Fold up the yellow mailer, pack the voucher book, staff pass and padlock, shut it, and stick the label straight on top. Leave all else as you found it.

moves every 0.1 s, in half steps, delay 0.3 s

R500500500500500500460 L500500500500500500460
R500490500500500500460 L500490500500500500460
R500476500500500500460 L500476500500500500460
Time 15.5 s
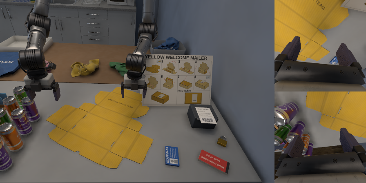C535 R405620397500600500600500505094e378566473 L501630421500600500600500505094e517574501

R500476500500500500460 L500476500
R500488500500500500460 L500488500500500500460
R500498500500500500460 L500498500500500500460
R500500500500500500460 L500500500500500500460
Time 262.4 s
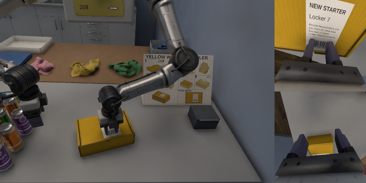C535 R409623369500600500463500593070e337559403 L477644378499600502594500534032e549576410

L498494503
L496478509
L487486535
L480506555
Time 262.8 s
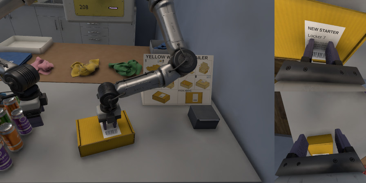C535 R409623369500600500463500593070e337559403 L475646385499600503594500534032e549578412

L483520547
L492516521
L499508502
hold
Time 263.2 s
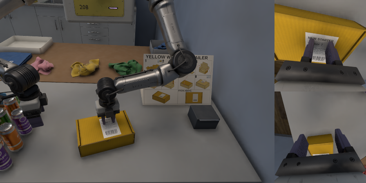C535 R409623369500600500463500593070e337559403 L472645392499600503594500534032e549579414

hold
L501468498500500500538
L504432501e518474481
L522412504e536464481
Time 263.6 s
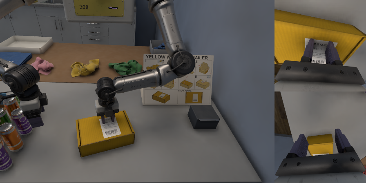C535 R409623369500600500463500593070e337559403 L472646393499600503594500534032e548581415

L543420509
L566430515498500499500
L581436521
L590440522498500499500
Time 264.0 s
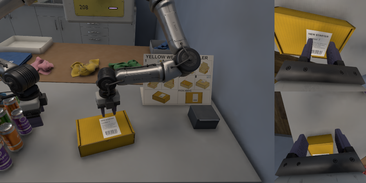C535 R409623369500600500463500593070e337559403 L474633394499600502594500534043e552577412

L585446522498500499500
L554464514e550466519
hold
hold
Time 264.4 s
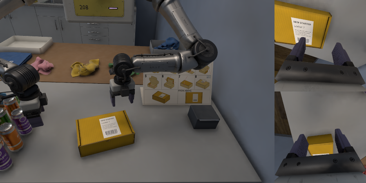C535 R409623369500600500463500593070e337559403 L493619399499600500594501534070e572567418

hold
hold
L503500500
hold
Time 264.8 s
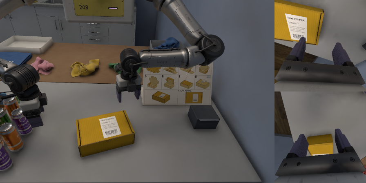C535 R409623369500600500463500593070e337559403 L495617399499600500594501534070e574565419

hold
hold
hold
hold
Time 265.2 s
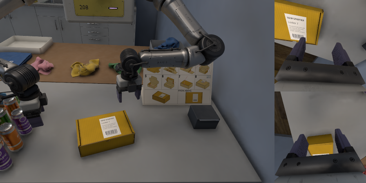C535 R409623369500600500463500593070e337559403 L495617399499600501594500534070e574565419

hold
hold
hold
hold
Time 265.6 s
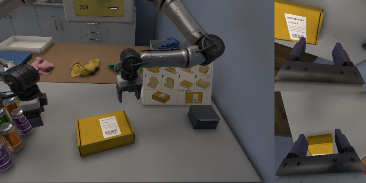C535 R409623369500600500463500593070e337559403 L495617399499600501594500534070e574565419

hold
hold
hold
hold
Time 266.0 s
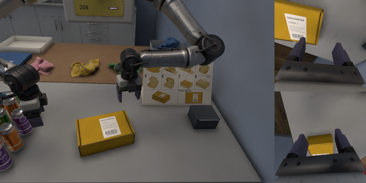C535 R409623369500600500463500593070e337559403 L495617399499600501594500534070e574565419

done
